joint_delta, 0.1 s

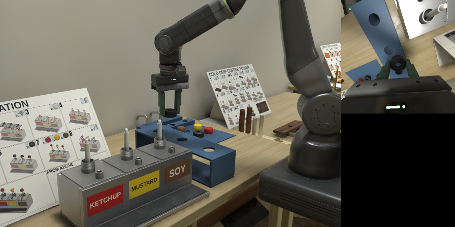R joints -32 28 93 -1 59 -128, 471 178 188, 1 -1 -100, 34 94 0, 42. Torso joints 438. Base. Camera -300 997 503, 66 -70 -28, -73 -69 1

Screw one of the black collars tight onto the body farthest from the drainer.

R452503466508533449490
